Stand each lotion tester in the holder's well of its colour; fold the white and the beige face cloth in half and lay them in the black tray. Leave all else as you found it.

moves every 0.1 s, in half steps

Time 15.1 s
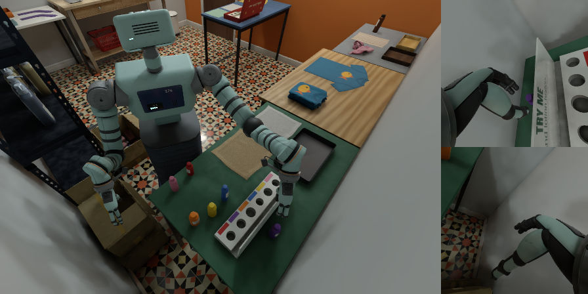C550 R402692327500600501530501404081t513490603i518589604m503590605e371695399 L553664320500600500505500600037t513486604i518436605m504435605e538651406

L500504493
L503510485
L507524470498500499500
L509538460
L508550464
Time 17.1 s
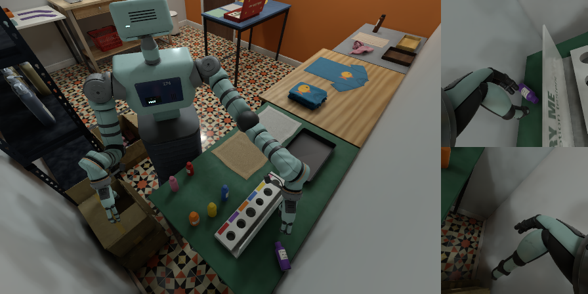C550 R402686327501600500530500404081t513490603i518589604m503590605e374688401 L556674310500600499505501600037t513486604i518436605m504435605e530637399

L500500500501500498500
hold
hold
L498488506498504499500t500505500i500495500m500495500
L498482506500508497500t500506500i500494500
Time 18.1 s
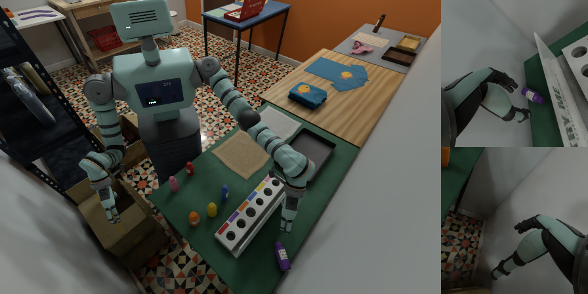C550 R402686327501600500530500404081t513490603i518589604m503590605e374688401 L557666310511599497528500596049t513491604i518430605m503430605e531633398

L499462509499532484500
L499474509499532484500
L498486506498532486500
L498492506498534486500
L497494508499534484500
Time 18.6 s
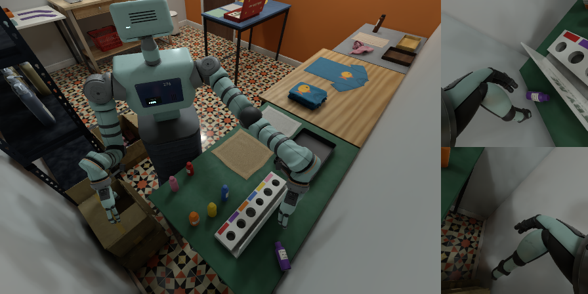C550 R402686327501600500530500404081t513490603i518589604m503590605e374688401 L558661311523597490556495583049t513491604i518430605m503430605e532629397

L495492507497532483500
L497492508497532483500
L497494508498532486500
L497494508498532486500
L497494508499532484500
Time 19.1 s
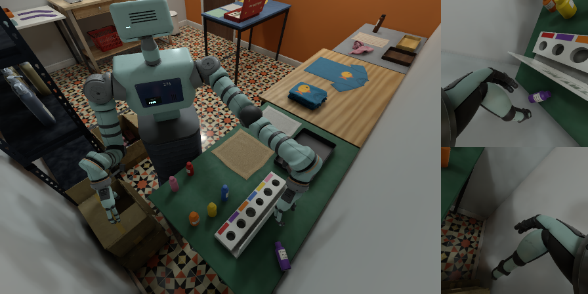C550 R402686327501600500530500404081t513490603i518589604m503590605e374688401 L558660311532592479577487562049t513491604i518430605m503430605e532627397

L496494509499534484500
L499494509499534484500
L499492509499532484500
L496492509498532486500
L499494509498532486500
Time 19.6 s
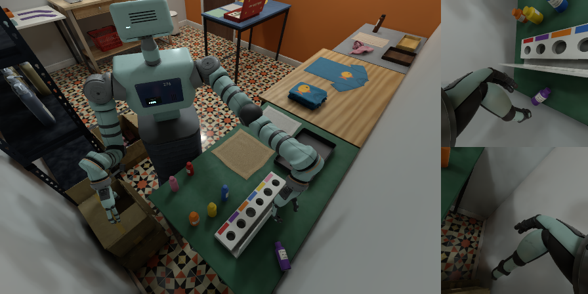C550 R402686327501600500530500404081t513490603i518589604m503590605e374688401 L558659312537586466590475535049t513491604i518430605m503430605e531625396

L499494509498528486500
L497492508498522489500
L497494508499516492500
L498494506499510494500
hold
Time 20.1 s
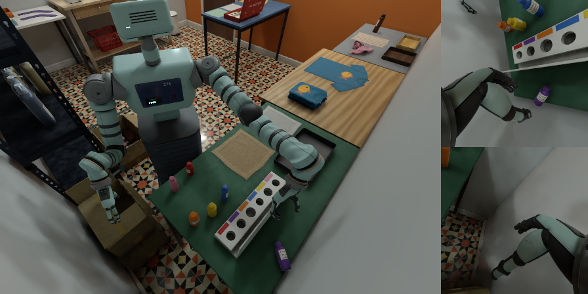C550 R402686327501600500530500404081t513490603i518589604m503590605e374688401 L558658312537582457593467517049t513491604i518430605m503430605e531624396

hold
L497496505500500500500
hold
L498498506
L501498508 B500500498
L505496511 B500500497
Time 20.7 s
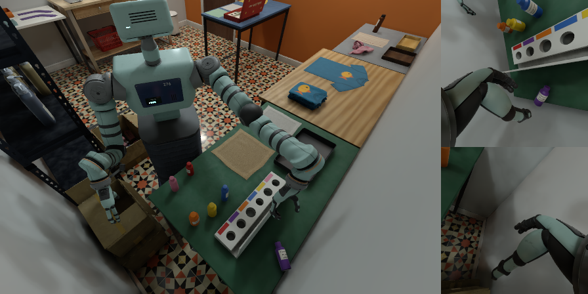C550 R401686327501600500529500404081t513490603i518589604m503590605e374688402 L558658312537582457593467517049t513491604i518430605m503430605e532624396

L508496513500498500500 B500500495
L512496518500496500500 B500500493
L515496520500496500500 B500500492
L516496522500496500500 B500500490
L520496524500496500500 B501500488
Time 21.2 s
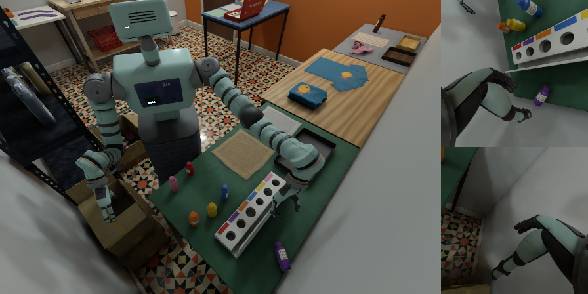C550 R398686328501600500527500404081t513490603i518589604m503590605e373688403 L558658313537582458593467517049t513491604i518430605m503430605e533628396

L522496528500494500500 B501500487
L525498530500494500500 B500500486
L528498533500494500500 B500500485
L532496535500494500500 B500500483
L533496536500492500500 B500501482
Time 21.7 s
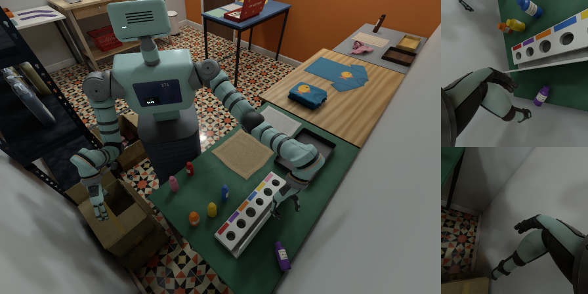C550 R390686330501600500520500402081t513490603i518589604m503590605e370688406 L558658313537582457593467517049t513491604i518430605m503430605e535634395

L535496537500492500500 B500501481
L540496541500492500500 B501500480
L540498541500492500500 B501500479
L540496541501492498500 B500500478
L540496544500490500500 B500500477
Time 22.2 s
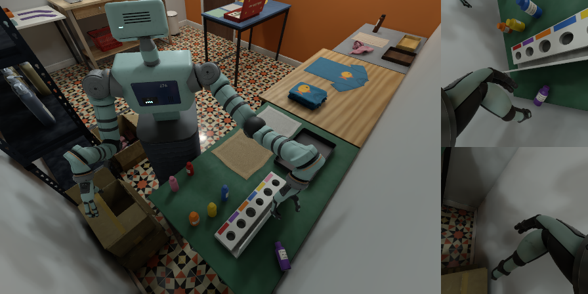C550 R380686333501600500513500401081t513490603i518589604m503590605e366688411 L558658313537582458593467517049t513491604i518430605m503430605e537639394

L542496548500490500500 B500500477
L543496546500490500500 B500500477
L543498546500490500500 B501500477
L543498546500490500500 B501501476
L545498544501490498500 B500501476
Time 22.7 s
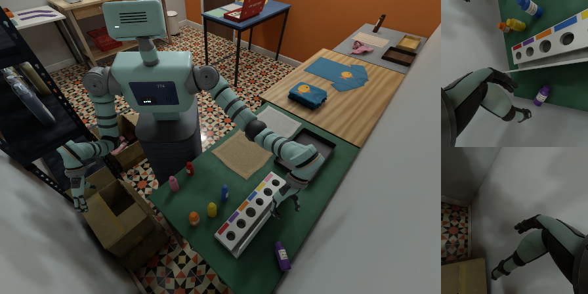C550 R369686338501600500503500400081t513490603i518589604m503590605e362688417 L558658313538582457593467517049t513491604i518430605m503430605e539643393

L548496547501490498500 B500500476
L544494549500492500500 B501500476
L541494546500492500500 B501500477
L541498542500490500500 B500500477
L541498542500490500500e517508527 B500500477
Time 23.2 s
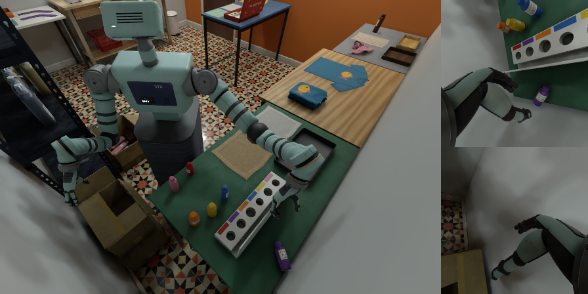C550 R359686344501600500494500400081t513490603i518589604m503590605e359688423 L558658313537582457593467517049t513491604i518430605m503430605e541646393

L540496544500492500500e517508524 B500500478
L540496541500492500500 B500500479
R499498502 L536496538501492498500 B500501480
L535494537501492498500 B501501481
L534496534500492500500 B501500482
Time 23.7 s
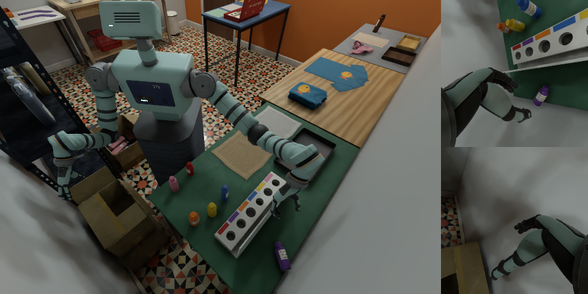C550 R351686349501600500487500401081t513490603i518589604m503590605e357688428 L559658313538582457593466517049t513491604i518430605m503430605e542648392

L531498532500492500500 B500500483
L527496531500494500500 B500500484
L525494530500494500500 B500500486
L523496526500494500500 B500500487
L521498522500496500500 B500500489
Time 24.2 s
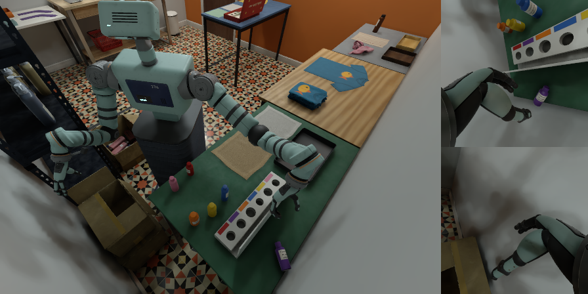C550 R345686354501600500481500402081t513490603i518589604m503590605e355688433 L558658313538582457593467517049t513491604i518430605m503430605e543649392

L519496518500496500500 B501500490
L513496517 B500500492
L510496514501498498500 B500500493
L508494513e499504502 B500500495
L506496509500498500500 B500500497
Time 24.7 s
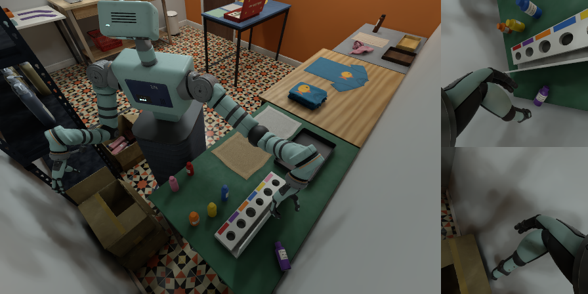C550 R342686357500600500478500402081t513490603i518589604m503590605e354688435 L558658313538582457593466517049t513491604i518430605m503430605e542649391

hold
hold
L499496502
L499500494
L499506484
L500514466
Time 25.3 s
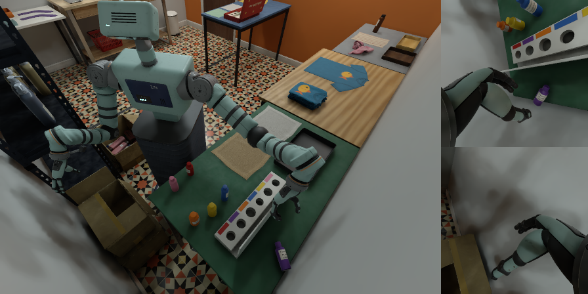C550 R342686357500600500478500402081t513490603i518589604m503590605e354688435 L559659311537582458593467517049t513491604i518430605m503430605e541649389

L502526450
L504546444
L503564448
L501578468
L499586487
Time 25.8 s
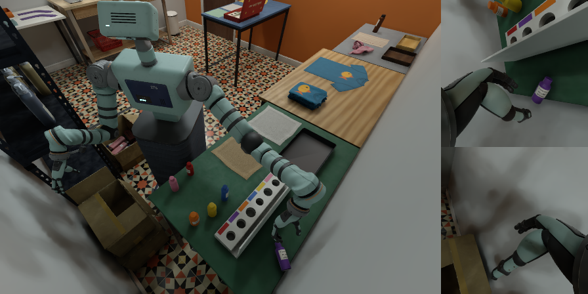C550 R342686356500600500478500402081t513490603i518589604m503590605e354688435 L560675298537583458593467517049t513491604i518430605m503430605e534647379

L498580496
L497566500
L499544502
L499524502
L496508502
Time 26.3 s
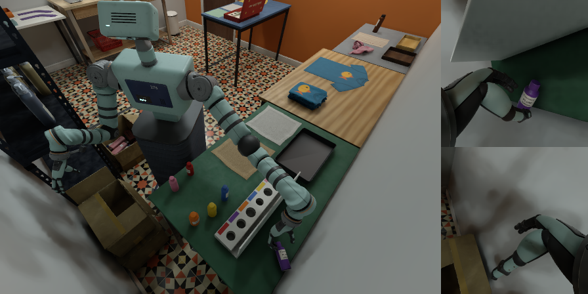C550 R342686357500600500478500402081t513490603i518589604m503590605e354688435 L560691297538582458593467517049t513491604i518430605m503430605e531651380

hold
hold
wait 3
L499494502
hold
hold
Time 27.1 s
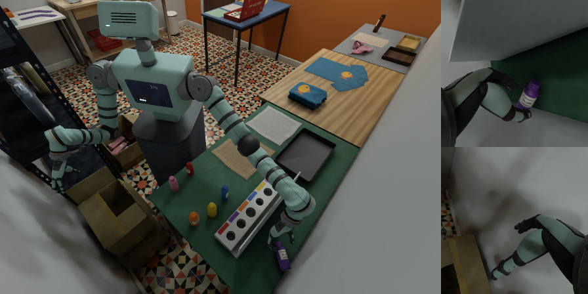C550 R342686357500600500478500402081t513490603i518589604m503590605e354688435 L560692296538582458593466517049t513491604i518430605m503430605e531652380

hold
L497502498496500502500t500501500i500499500m500499500
L496512492492500504500
L497522488489498505500i500499500m500499500
L496528485488498506500t500501500
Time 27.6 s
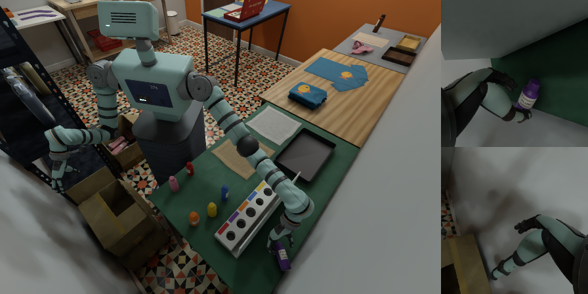C550 R342686357500600500478500402081t513490603i518589604m503590605e354688435 L559696294535581453593471520050t513492604i518429605m503429605e530652379

L497530490492498504500
L497530498
L496526502
L498518503
L498508503
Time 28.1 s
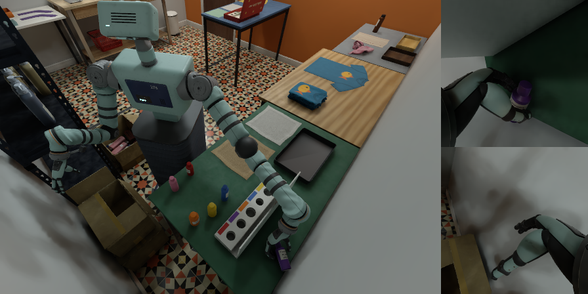C550 R342686357500600500478500402081t513490603i518589604m503590605e354688435 L559704292535580451594472521051t513493604i518429605m503429605e529651377

hold
L499498504500500500500
L500498503t500497500i501503500m500503500
Lt500495500i501505500m500505500
Lt500495500m500505500
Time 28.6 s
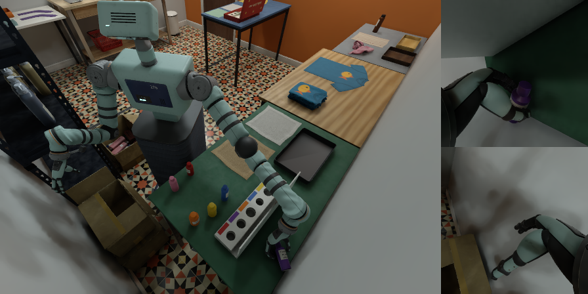C550 R342686357500600500478500402081t513490603i518589604m503590605e354688435 L559704292534580451594473521044t513490604i518432605m503432605e528651377

Lt500495500i500505500m500505500
Lt500496500i500505500m500505500
Lt500496500i500505500m500505500
Lt500496500i500505500m500505500
Lt500496500i500504500m500505500
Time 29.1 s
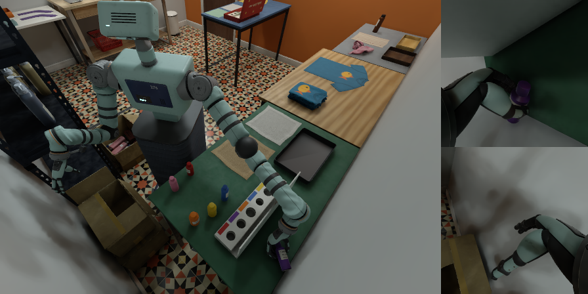C550 R342686357500600500478500402081t513490603i518589604m503590605e354688435 L559704292535580451594472521033t513485605i518439605m503439605e529651377

Lt500501500i500505500m500499500
Lt500491498i500505499m500503499
Lt501480495i500510497m500506498
Lt502472491i499515495m500509497
Lt502474492i499516495
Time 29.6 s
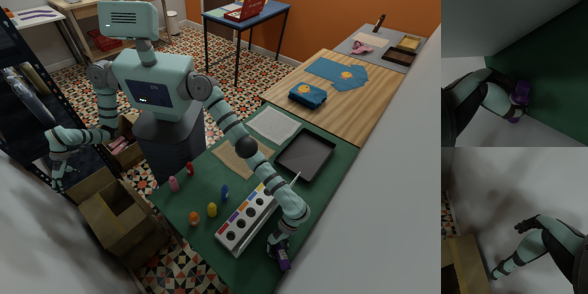C550 R342686357500600500478500402081t513490603i518589604m503590605e354688435 L559704292535580451594472521029t513482604i517440605m503440605e529651377

Lt502474492i499517495m500510497
hold
hold
hold
hold
L497484505
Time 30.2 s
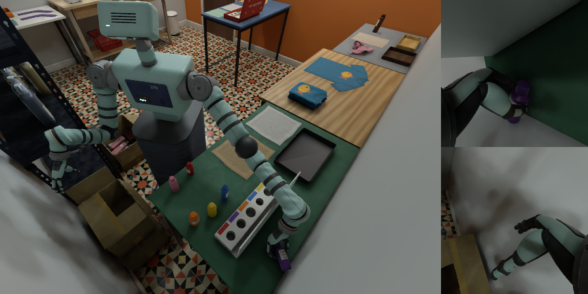C550 R342686357500600500478500402081t513490603i518589604m503590605e354688435 L559704292535580452594472521029t513482604i517441605m503440605e529651377

L496472509
L495458514
L497442515
L498426513
L497414510500498503500
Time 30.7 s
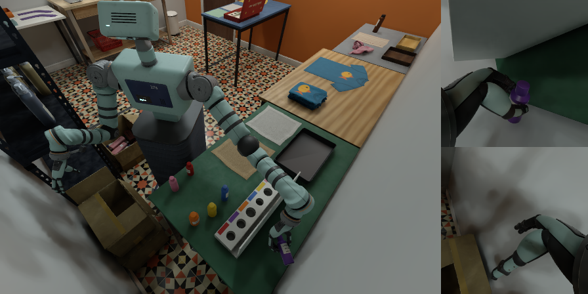C550 R342686357500600500478500402081t513490603i518589604m503590605e354688435 L559689295535580452594472521029t513482604i517441605m503440605e531654382

L497418508501490513500
L498430503499480522500e504482491
L499438502501476526500e500482490
L498442503500474527500
L495448507500474527500
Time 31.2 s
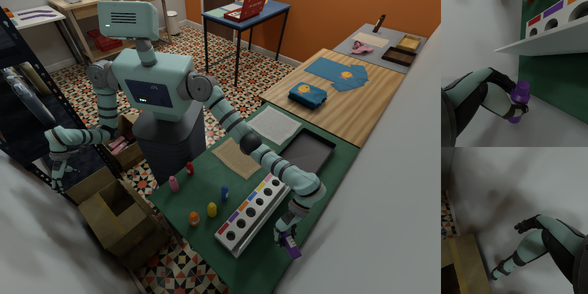C550 R342686356500600500478500402081t513490603i518589604m503590605e354688435 L558672296526587458591492540029t513482604i517441605m503440605e533650381

L493450507501474526500
L489454509501474526500
L483458513500474527500
L481464516500476527500
L480466518501476526500
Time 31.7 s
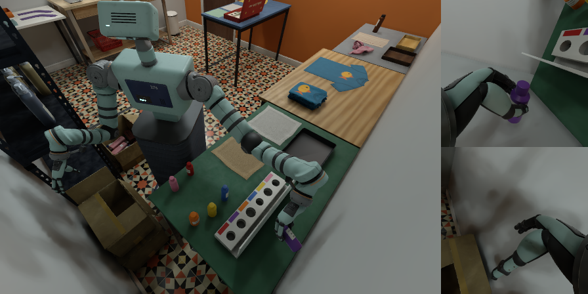C550 R342686357500600500478500402081t513490603i518589604m503590605e354688435 L554662299512593464578513561029t513482604i517441605m503441605e535651383

L477470518501474526500
L474472519499474526500
L474476519500476527500
L476478520501476526500e492526514
L475480521501474526500e490528515
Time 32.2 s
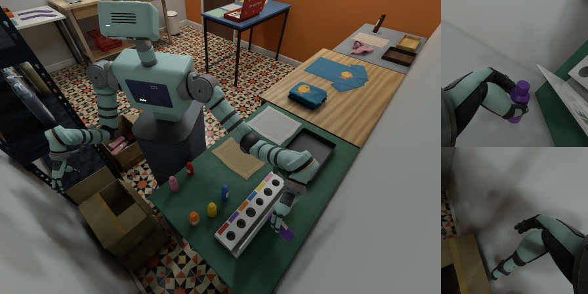C550 R342686357500600500478500402081t513490603i518589604m503590605e354688435 L547656303498594466555529578029t513482604i517441605m503441605e534658389

L473482520500474527500t501474492
L473482520500476527500
L473482520501476526500
L475484521501474526500
L475484521500474527500
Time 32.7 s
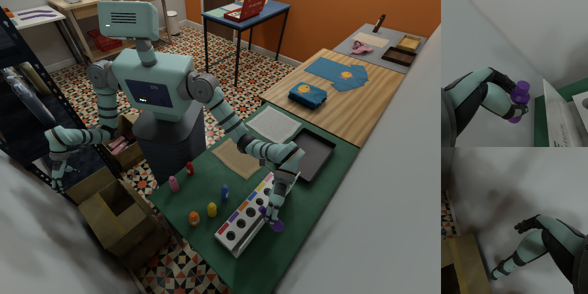C550 R342686357500600500478500402081t513490603i518589604m503590605e354688435 L540652308483592464525539589029t512482604i517441605m503440605e532666395

L473484520500476527500
L473484520501476526500
L472486522501476526500e479524512
L472490522500474527500
L472492522500474527500
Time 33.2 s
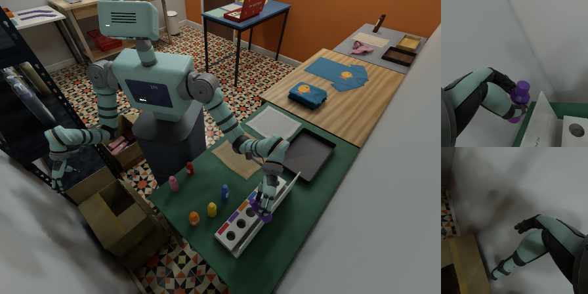C550 R342686357500600500478500402081t513490603i518589604m503590605e354688435 L532649313469586459492541591029t512482604i517441605m503440605e527673400

L471498523501476526500
L474508523501476526500
L476516520501476526500
L481522516501474526500e450534515
L486530512501474526500e442534515
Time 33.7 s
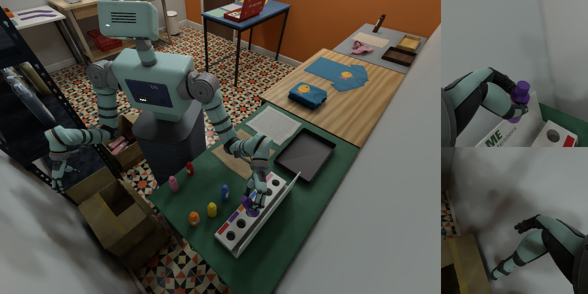C550 R342686357500600500478500402081t513490603i518589604m503590605e354688435 L526654318460577451461534586029t512482604i517441605m503440605e518681405

L489534509501476526500
L493536507501476526500
L497538505500474527500
L499540504501474526500e456520523
L499542504501476526500e478516534
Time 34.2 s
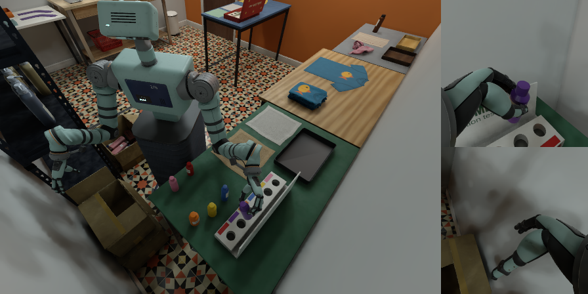C550 R342686357500600500478500402081t513490603i518589604m503590605e354688435 L524665319454567441435520573029t512482604i517441605m503440605e504688411

L500542503501476526500e492512541
L500544503501474526500e495510541
L500546503500474524500e492510539
L499546504501478523500e491508533
L498540503502482518500e493504524
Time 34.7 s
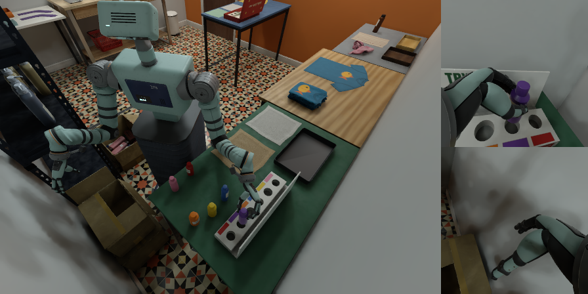C550 R342686357501600500478500402081t513490603i518589604m503590605e354688435 L525677319454557432418503558029t512482604i517441605m503440605e501691421

L499528502501486513500e496502516
L500516503500492507500e500502510
L500506503e501500506
hold
L499496502500500500500
hold
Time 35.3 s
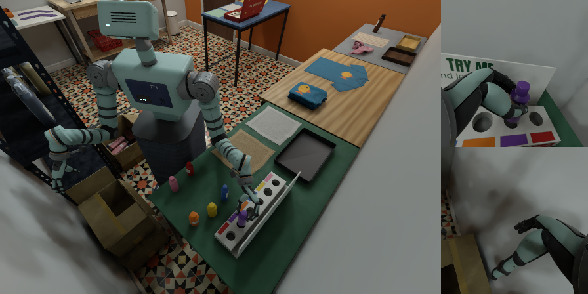C550 R342686357500600500478500402081t513490603i518589604m503590605e354688435 L525682318455555429414497552029t512482604i517441605m503440605e501691424

hold
L499500502
L500506500502500501500e509500504
L500508500e515498506
L500508503e514498508
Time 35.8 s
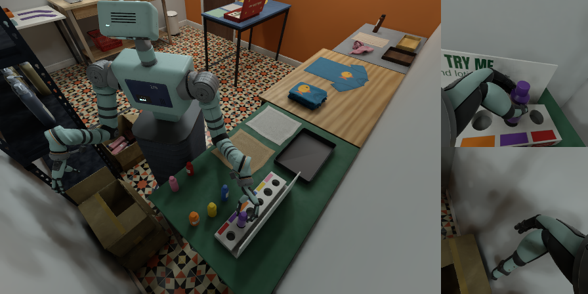C550 R342686357501600500478500402081t513490603i518589604m503590605e354688435 L524684318455555429414496552029t512482604i517441605m503440605e502691425

L500506503e513498509
L500508503e515498510
L499508502e515496510
L499506502e516496509
L500506503e514496508
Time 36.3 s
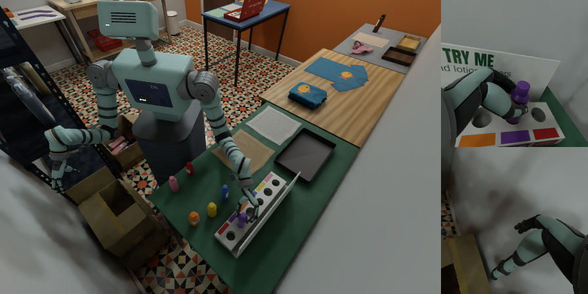C550 R342686357501600500478500402081t513490603i518589604m503590605e354688435 L525687318455555429414497552029t512482604i517441605m503440605e506690428

L499508502e508498506
L499508502
L500508503
L500508503
L499508502
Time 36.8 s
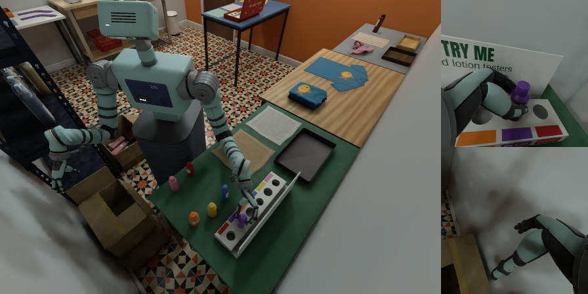C550 R342686357500600500478500402081t513490603i518589604m503590605e354688435 L525690318455555429414497552029t512482604i517441605m503440605e507690429

L499508502
L500506503
L499506504
L498504503
hold
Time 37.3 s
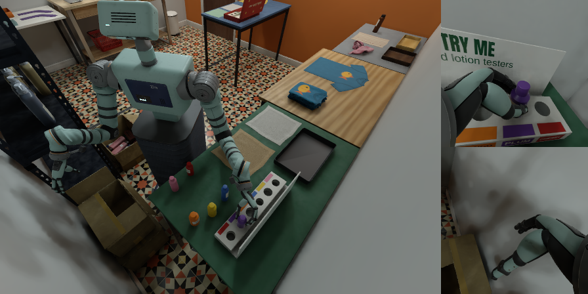C550 R342686357500600500478500402081t513490603i518589604m503590605e354688435 L524693318455555429414497552029t512482604i517441605m503440605e507690430

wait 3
L500498500
hold
L502498501
hold
hold
Rt500501501i500499501m500498500 Lt502478494i500515496m501508498
Rt500507501i500493501m500493500 Lt501490498i500506499m500504499
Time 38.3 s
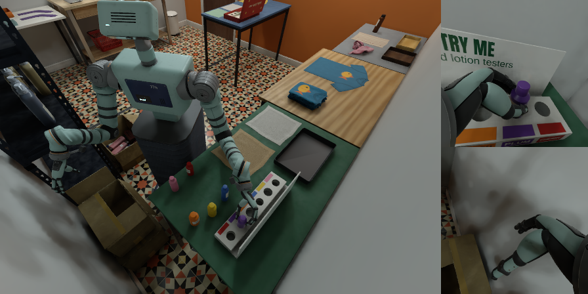C550 R341686357501600500478500402081t513490603i518589604m503589605e354688435 L525693318455555429414497552029t512482604i517441605m503440605e507690430

Rt500511501i500488501m500488500 Lt500501500i500499500m500499500
Rt500514501i500490500m500488500
Rt500512500i500494499m500488500 Lt500501500i500498500m500498500
Rt500511500i500493499m500488500 Lt500501500i500498500m500498500
Rt500510500i500490500m500489500 Lt500504500i500496500m500495500
